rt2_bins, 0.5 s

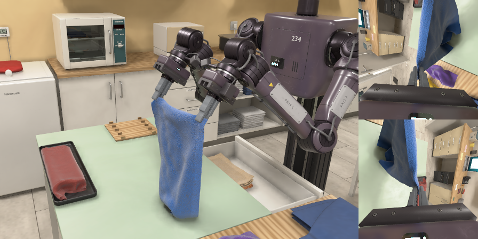R 604 -111 1140, 58 0 -81, 81 -1 58, 4. L 604 107 1141, 59 0 -81, -81 0 -59, 4. Base. Camera 1158 757 1482, -55 -75 -38, -81 59 2

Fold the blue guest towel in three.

0 128 128 129 128 127 128 246 128 128 128 128 128 128 245 128 128 128
